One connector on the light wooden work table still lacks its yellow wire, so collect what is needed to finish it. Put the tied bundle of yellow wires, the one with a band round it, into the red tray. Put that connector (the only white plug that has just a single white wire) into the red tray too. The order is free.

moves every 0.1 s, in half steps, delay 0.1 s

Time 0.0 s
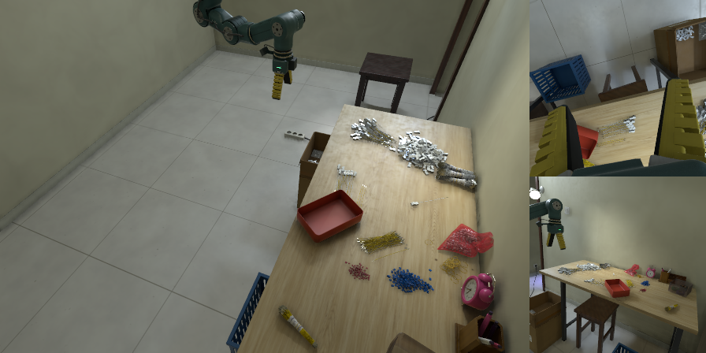C546 R513654513500600500539500592092e469619569

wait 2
B500498500
B500493500
B500485500
B500477500
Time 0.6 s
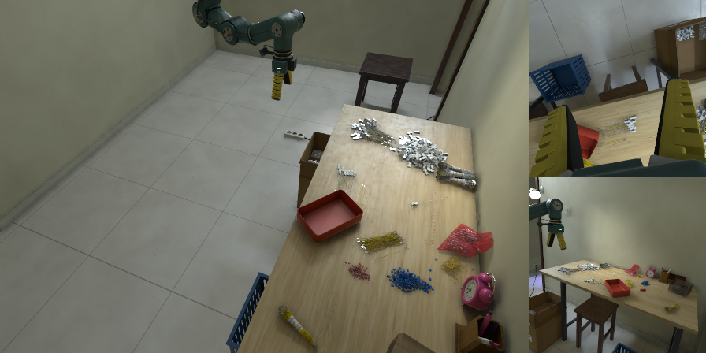C546 R512654511500600500539500592092e468619567

B500470500
B500463501
B500457501
B500451501
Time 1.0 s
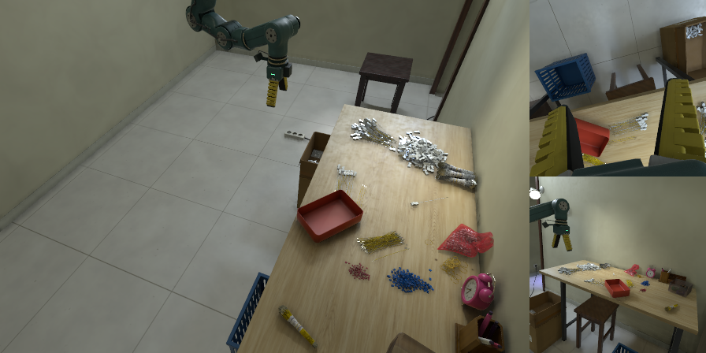C546 R506654497500600500538500592092e462619553

B500446500
B500441500
B500437501
B500433501
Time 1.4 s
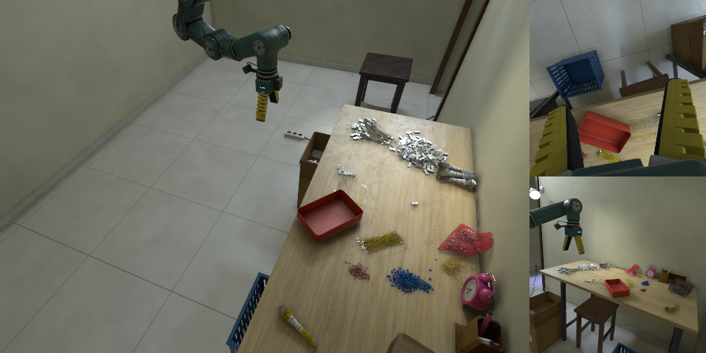C546 R498654477500600500538500592092e455619536

B500430501
B500428500
B500427501
B500427501
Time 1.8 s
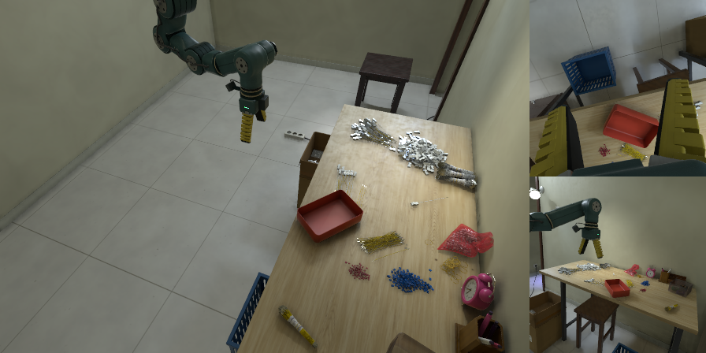C546 R487654449500600500538500592092e444619509

B500428501
B500429500
B500430501
B500433501
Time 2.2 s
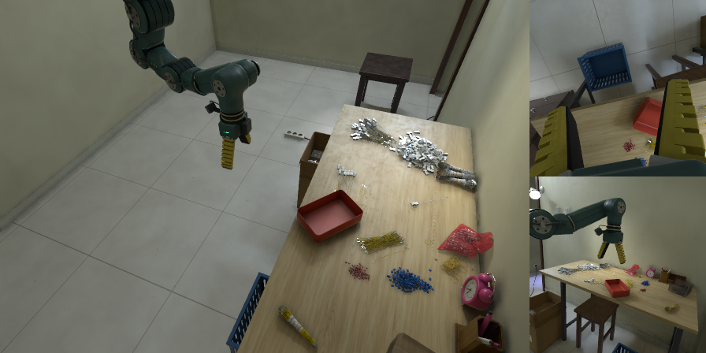C546 R475654421500600500538500592092e432619480

B500437501
B500441500
B499446500
B499451500
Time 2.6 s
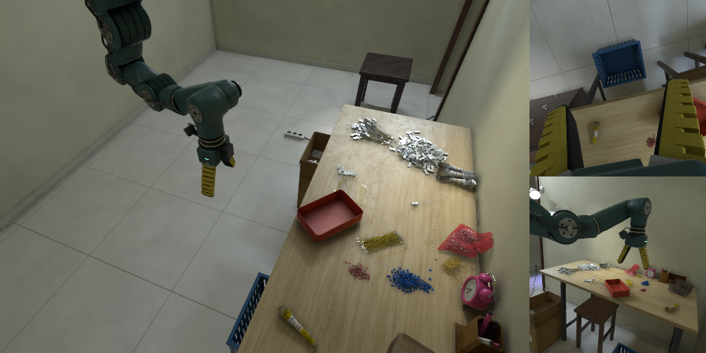C546 R465654396500600500538500593092e422619455

B500457501
B500463501
B500470500
B500477500
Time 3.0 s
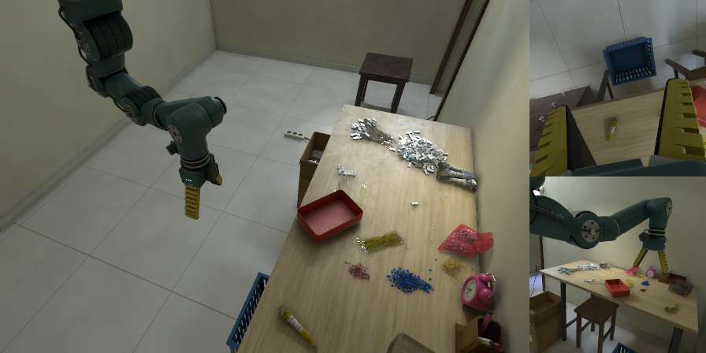C546 R458654380500600500538500593092e414619437

B500485500
B500493500
hold
hold
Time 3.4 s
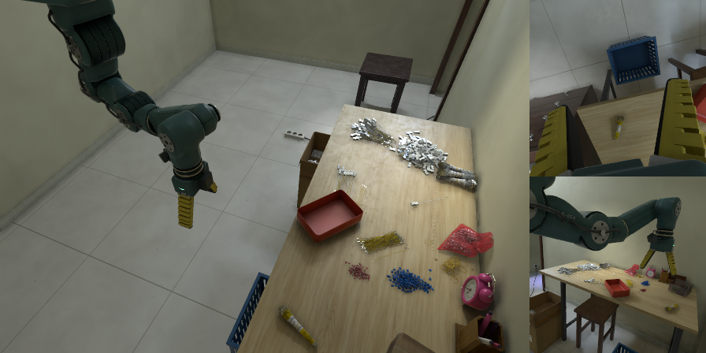C546 R456654375500600500538500593092e412619430

hold
hold
R509492496496484495460
R518484489491470492460
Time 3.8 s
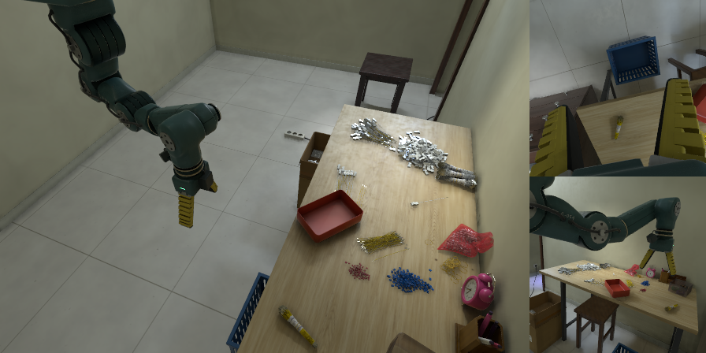C546 R456654375500600500537500593092e412619431

R521478487489464491460
R523478488488464493461
R523478488488464493500
R523480488486464492500
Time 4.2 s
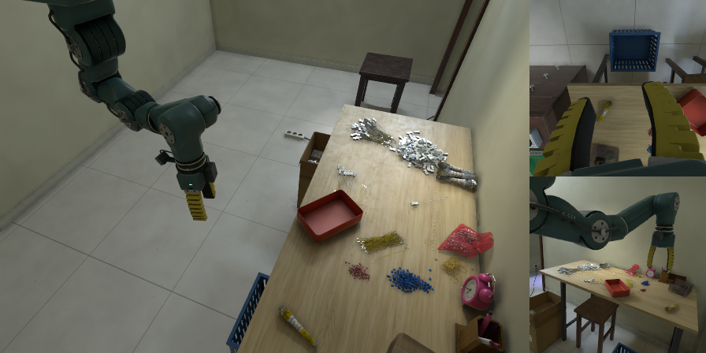C546 R462649372508599492508508599045e412619430

R521480487485464494500
R520480488484464496500
R523480488484464496500
R522480489484466496500
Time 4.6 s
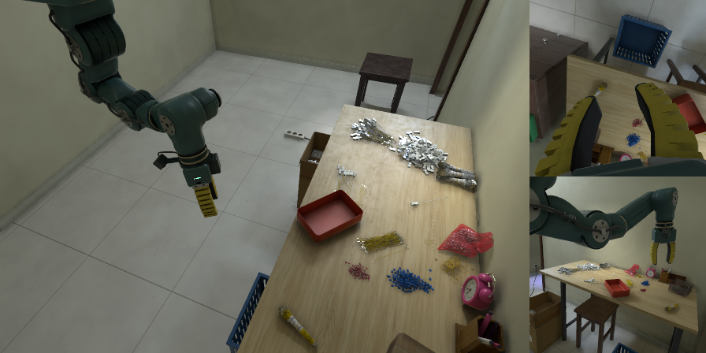C546 R466645370514598485485518597045e413619431

R521480487484466496500
R521480487483466497500
R521480487482466499500
R522478489482466499500
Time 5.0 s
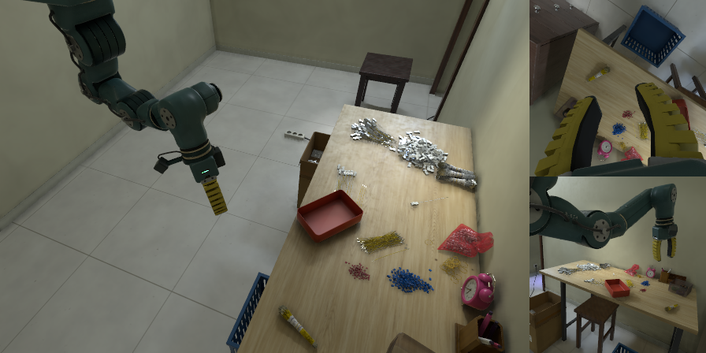C546 R471641367522595477458531586045e414618430

R523478488480466498500
R521480487479466500500
R520480488479468500500
R522480489479468500500
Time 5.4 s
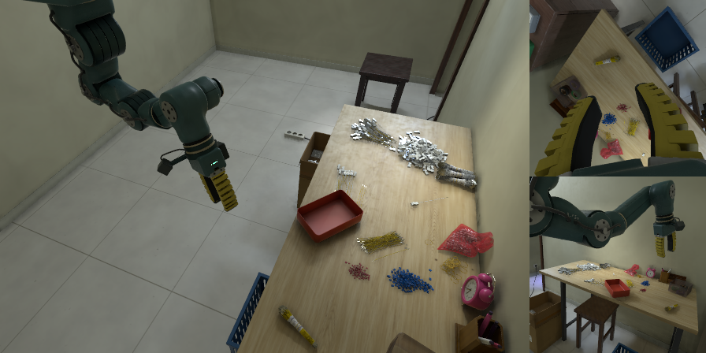C546 R475637364528591470441541570045e414618430

R522480489478468502500
R521480487477468503500
R521478487477468503500
R521478487477470503500
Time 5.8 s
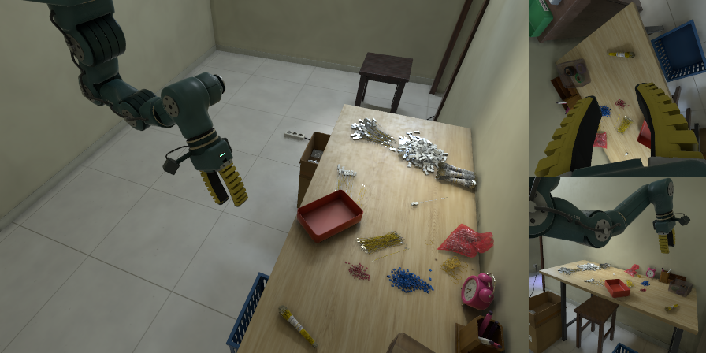C546 R480632362534587464426549546045e415618430

R523478488476470502500
R522480489475470504500
R522480489474470506500
R521480487474472506500
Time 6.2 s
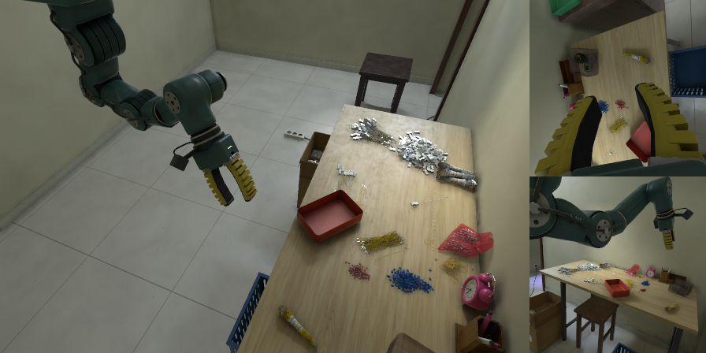C546 R484628359540581457417552519045e416618430

R521480487474472506500
R520478488474472506500
R522478489473474508500
R523480488473474508500
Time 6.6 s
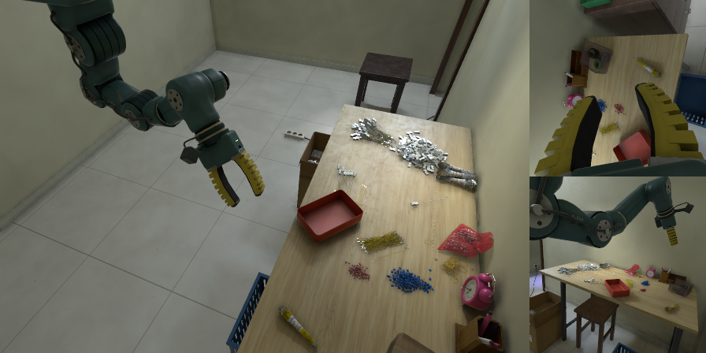C546 R489623356547573450413547488045e417618430

R523480488473474508500
R520478488472476509500
R520478488472476509500
R521480487472476509500
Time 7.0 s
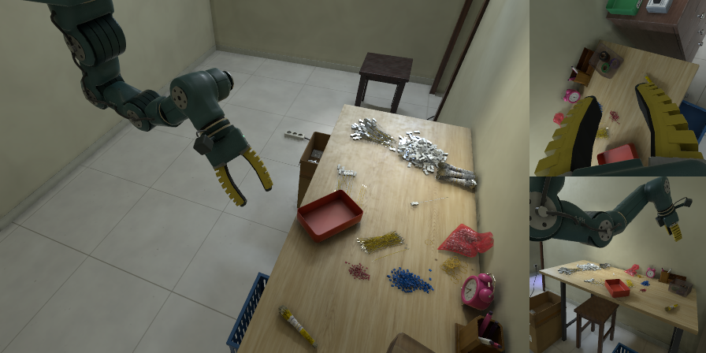C546 R494619354551567446414538466045e418618430

R521480487469478510500
R522478489469478510500
R522478489469478510500
R521478487469478510500
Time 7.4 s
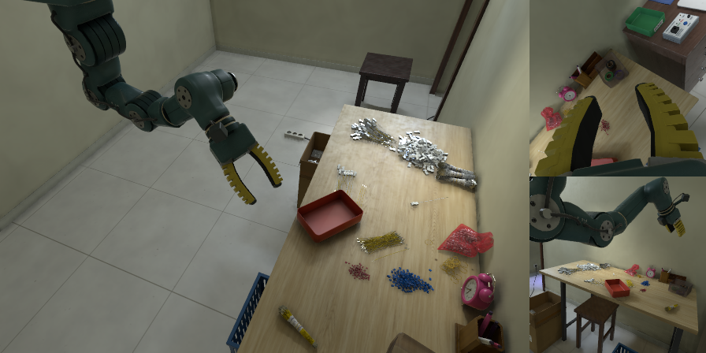C546 R498614351555559441419521445045e420619429

R520480488468480512500
R519480490471482511500
R513488493483490506500
hold
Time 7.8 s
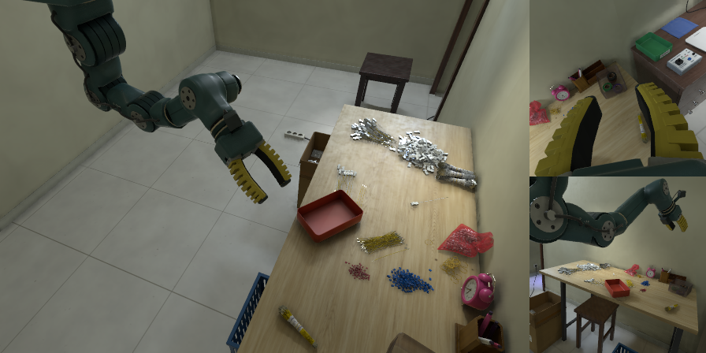C546 R503610349559551437427501432045e421619429

hold
R499500502500500500500
hold
hold
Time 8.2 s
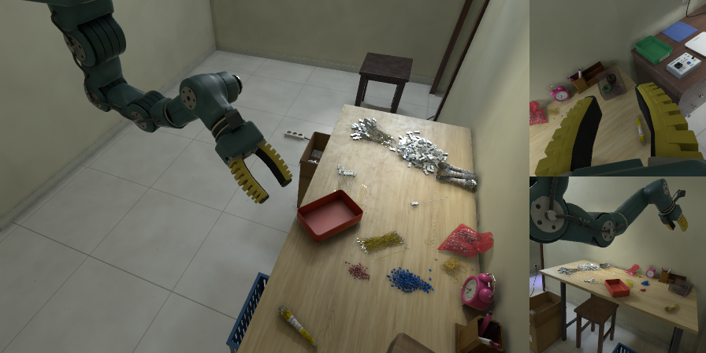C546 R503610349559550437427500431045e421619429

hold
hold
hold
hold
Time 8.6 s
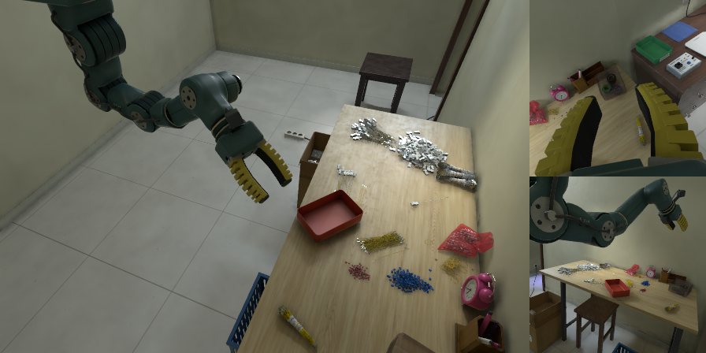C546 R503610349559550437427500431045e421619429

hold
hold
hold
hold
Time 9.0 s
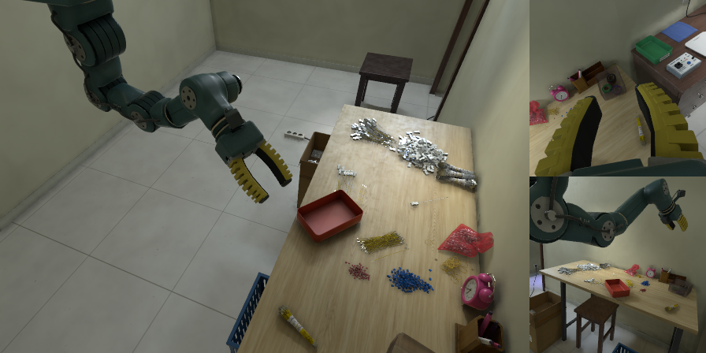C546 R503610349559550437427500431045e421619429

hold
hold
R500502500
R500508500
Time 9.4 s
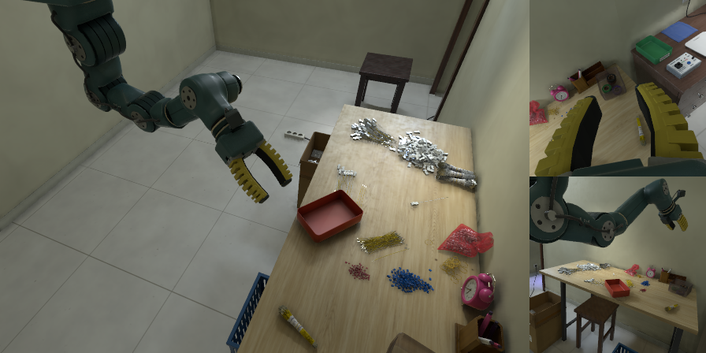C546 R503610349559550437427500431045e421619429

R500514500e507530495
R500522500e510540494
R501528498e504536497
R500530500e500532500
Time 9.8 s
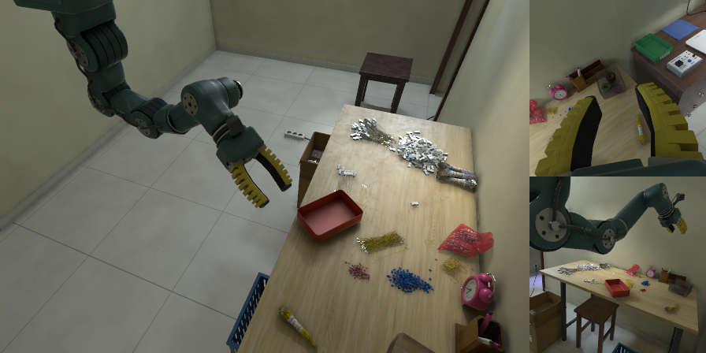C546 R503614349559550437427500431045e422625428

R500538500e500540500
R500546500e500548500
R500550500e499550502
R500556500e496552503
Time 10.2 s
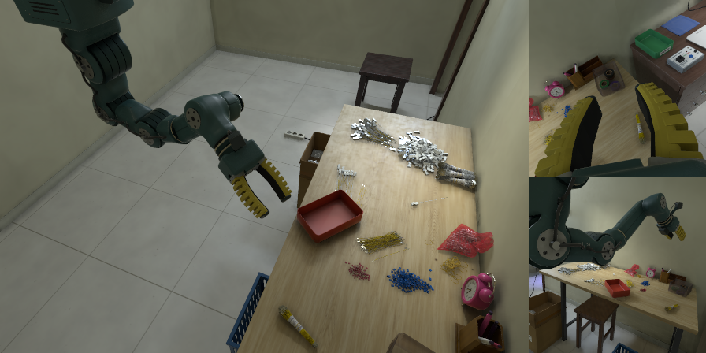C546 R503623349559550437427500431045e422632428

R500560500e496552503
R500552500e497548501
R500542500e500544500
R500542500e500544500
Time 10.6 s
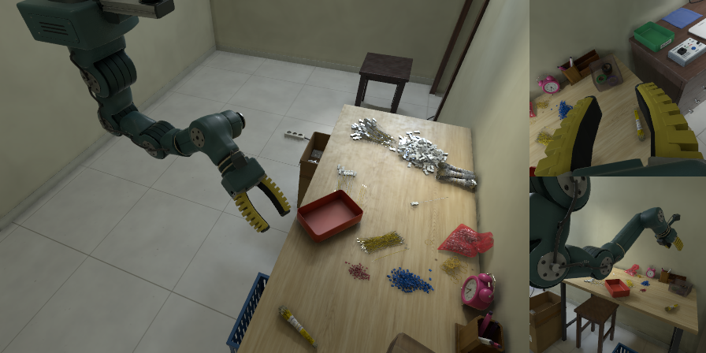C546 R503634349559550437427500431045e422643428

R500546500e499546502
R500546500e499546502
R500542500e500544500
R500542500e500544500
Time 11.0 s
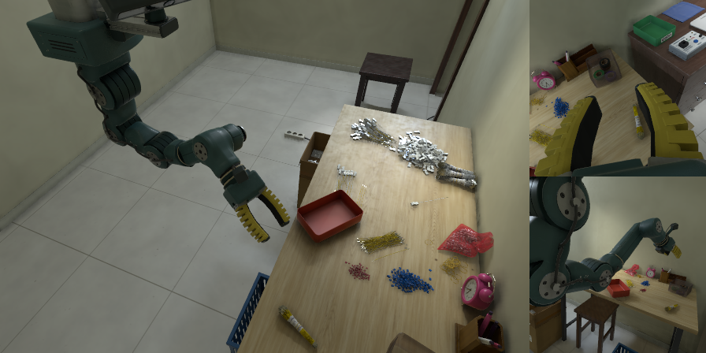C546 R503645349559550437427500431045e422655428

R500544500e499544502
R500544500e499542502
R500538500e500540500
R500540500e500540500
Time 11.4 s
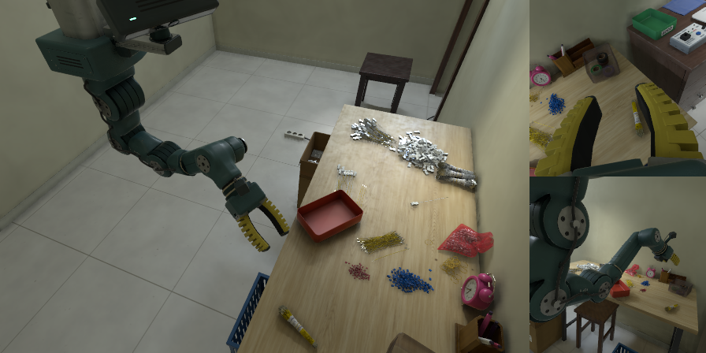C546 R503653349559550437427500431045e422661428

R500538500e500540500
R500538500e500540500
R500536500e500540500
R500538500e500540500
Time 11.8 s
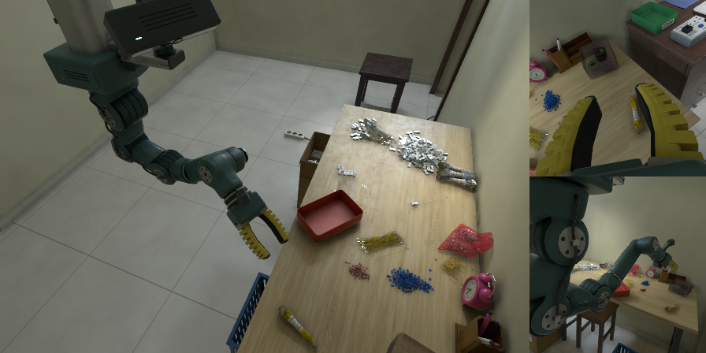C546 R503661349559550437427500431045e422670428

R500540500e500540500
R500540500e500540500
R500542500e497540501
R500538500e499538502
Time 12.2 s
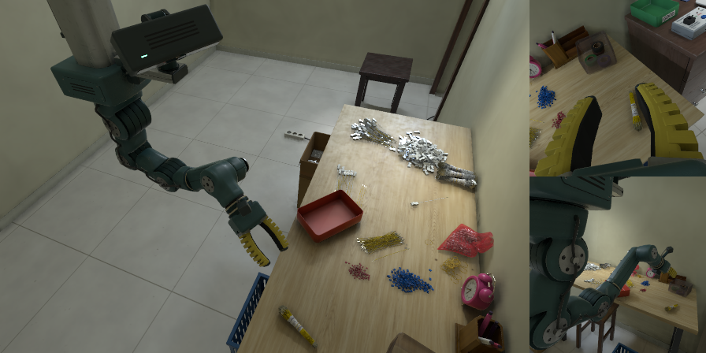C546 R503670349559550437427500431045e422679428

R500536500e500538500
R500536500e500538500
R500538500e500538500
R500540500e499538502
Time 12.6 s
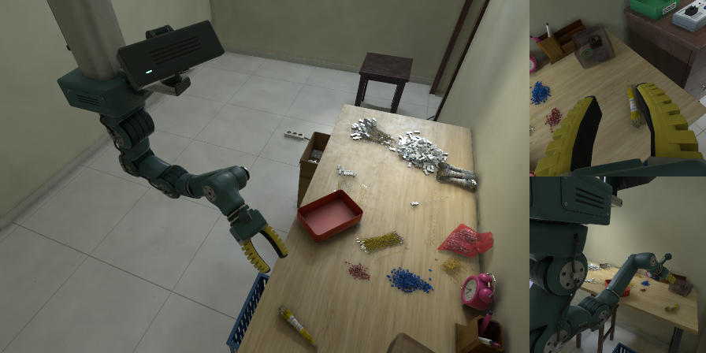C546 R503678349559550437427500431045e422687428

R500538500e499538502
R500536500e500536500
R500534500e500534500
R500532500e500534500
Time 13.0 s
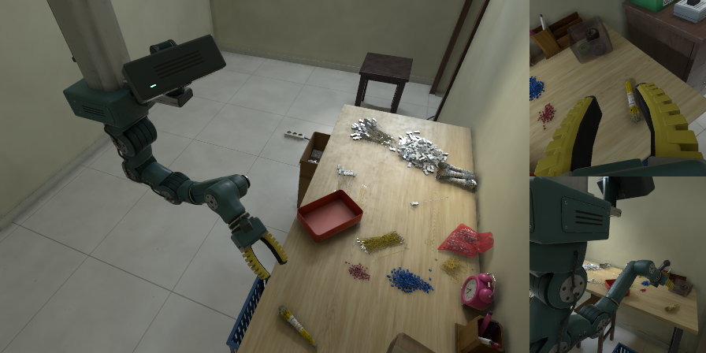C546 R503687349559550437427500431045e422696428

R500534500e500534500
R500532500e500534500
R500532500e500534500
R500534500e500534500
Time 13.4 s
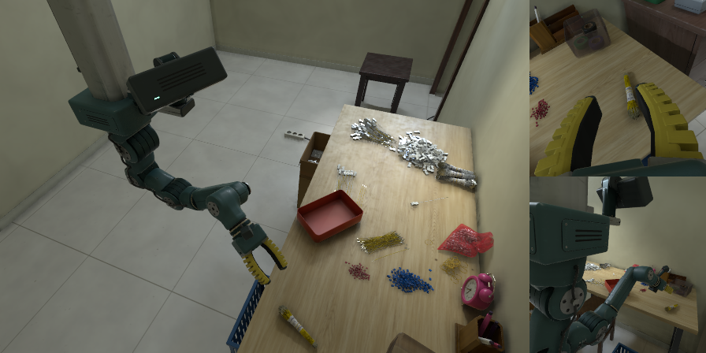C546 R503693349559550437427500431045e422702428

R500536500e499534502
R500532500e500532500
R500532500e500532500
R500532500e500532500
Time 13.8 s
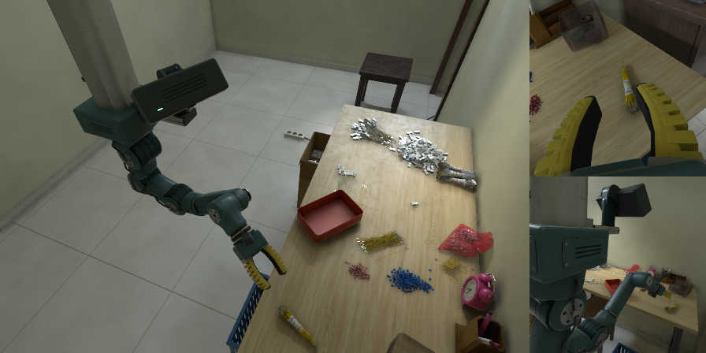C546 R503700349559550437427500431045e422709428

R500532500e500532500
R500528500e503530499
R500520500e503528499
R500514500e503520499
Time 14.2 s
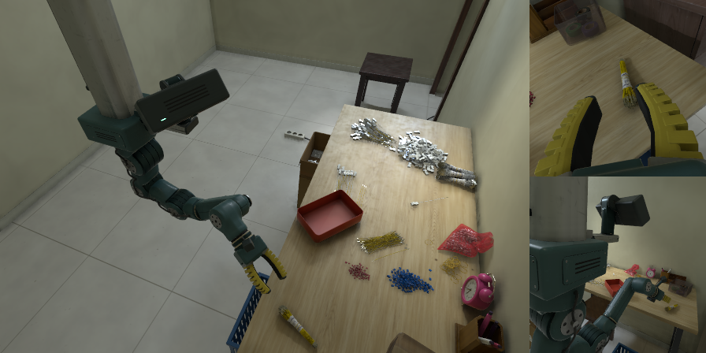C546 R503707349559550437427500431045e422717428

Re503510499
hold
hold
hold
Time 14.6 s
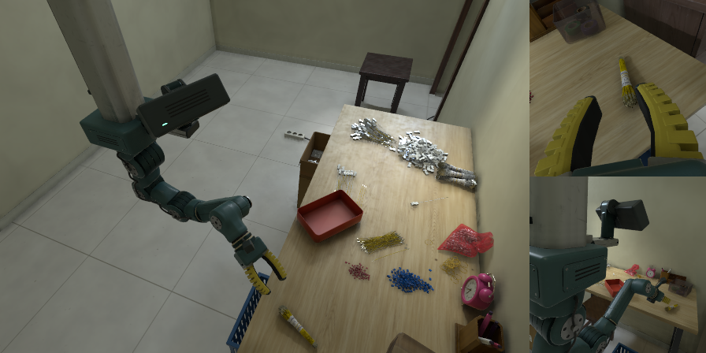C546 R503707349559550437427500431045e423718428

hold
hold
R509522484500500500495
R517544470500502500500
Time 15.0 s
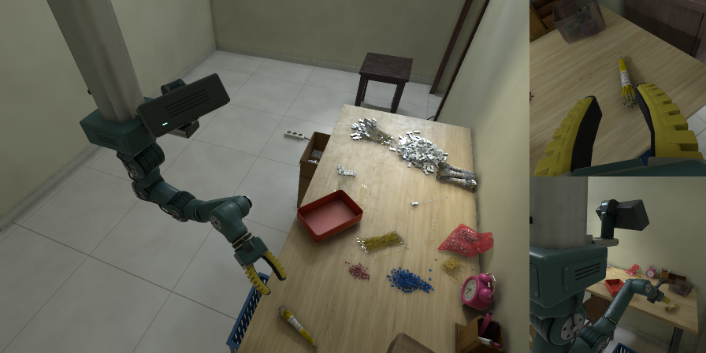C546 R503709348559550437427500431043e423719428

R520556465
R518556469498502499500
R516552475498502499500
R515546481
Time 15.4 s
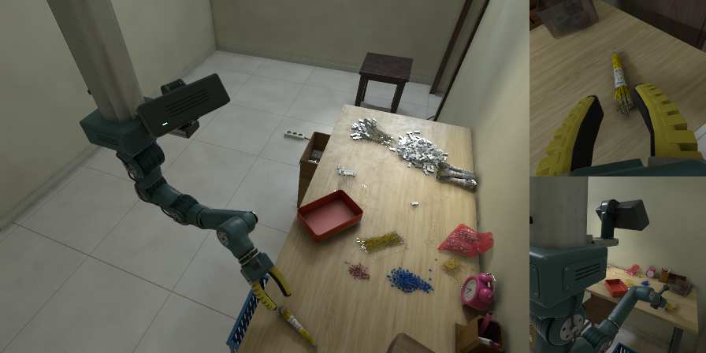C546 R507721341558550436426500433041e424721425

R513536485
R509528489
R504518493
R502512497
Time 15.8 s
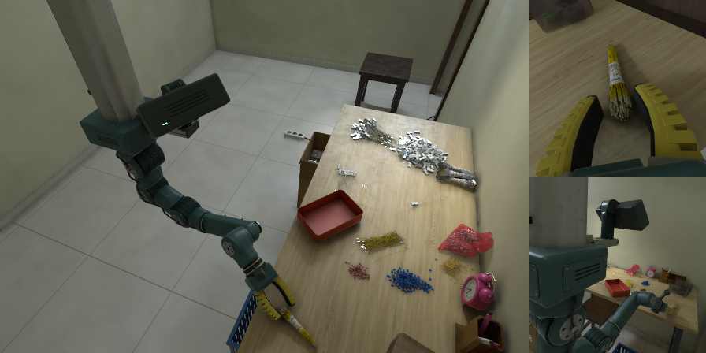C546 R509726338558550436426500433041e425722425

R501506498
hold
R501504498500500500490
R501504498499500502490
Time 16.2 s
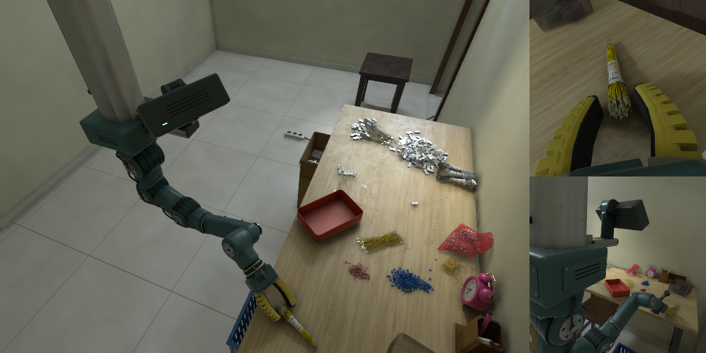C546 R509727338559549436426500433040e425722425

R501504498499500502490
R499504497500502500475
hold
hold
